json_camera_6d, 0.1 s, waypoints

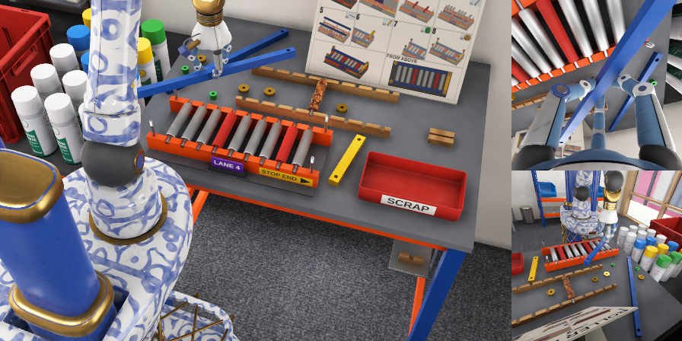R -101 -241 1444, 1 66 75, -36 -70 62, 25, tips 0 -9 146, 20 17 148, -20 18 148. Base. Camera 1077, -1 -66 -75
{"arm": {"position": [-0.101, -0.241, 1.444], "rotation": [-0.932, 0.277, -0.233, -0.362, -0.699, 0.617], "gripper": 0.025, "thumb": [0.000, -0.009, 0.146], "index": [0.020, 0.017, 0.148], "middle": [-0.020, 0.018, 0.148]}, "base": [0.000, 0.000, 0.000]}

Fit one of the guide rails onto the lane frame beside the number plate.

{"arm": {"position": [-0.088, -0.173, 1.374], "rotation": [-1.000, 0.006, 0.003, -0.003, -0.747, 0.665], "gripper": 0.022, "thumb": [0.000, 0.027, 0.115], "index": [0.006, -0.014, 0.135], "middle": [-0.006, -0.014, 0.135]}, "base": [0.000, 0.000, 0.000]}
